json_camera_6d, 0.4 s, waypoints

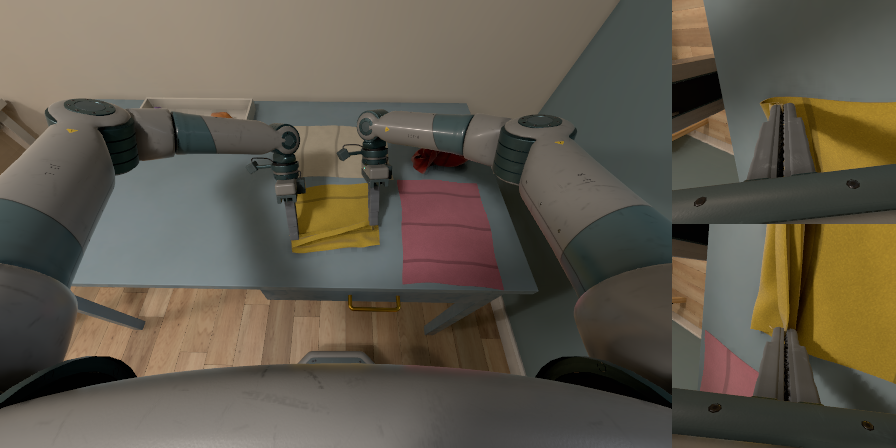R 108 -11 782, 4 91 42, -8 -42 91, 2. L -116 30 761, 6 90 43, -8 -42 90, 3. Base. Head 0 58. Camera 1515, 0 -53 -85
{"right": {"position": [0.108, -0.011, 0.782], "rotation": [-0.996, 0.076, -0.057, -0.083, -0.417, 0.905], "gripper": 0.002}, "left": {"position": [-0.116, 0.030, 0.761], "rotation": [-0.995, 0.087, -0.052, -0.084, -0.420, 0.903], "gripper": 0.003}, "base": [0.000, 0.000, 0.000], "head": [0.000, 1.011]}

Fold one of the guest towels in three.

{"right": {"position": [0.108, -0.009, 0.796], "rotation": [-0.995, 0.088, -0.056, -0.086, -0.390, 0.917], "gripper": 0.001}, "left": {"position": [-0.117, 0.032, 0.770], "rotation": [-0.995, 0.085, -0.054, -0.084, -0.396, 0.914], "gripper": 0.000}, "base": [0.000, 0.000, 0.000], "head": [0.002, 1.011]}
